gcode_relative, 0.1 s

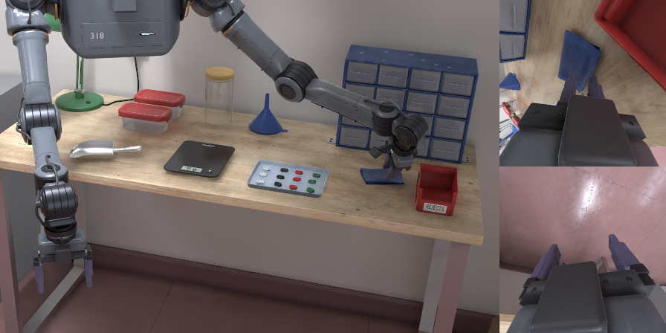R 612 -215 777, 0 0 -100, 0 -100 0, 94. L 330 723 833, -53 7 -84, 84 -6 -53, 25. Base. Camera 2020 -244 1749, -86 27 -44, 28 96 5

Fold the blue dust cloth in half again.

T2 G91 G1 X-2.4 Y2.4 Z0.1 A0.8 B-1.0 C4.0 S35.8
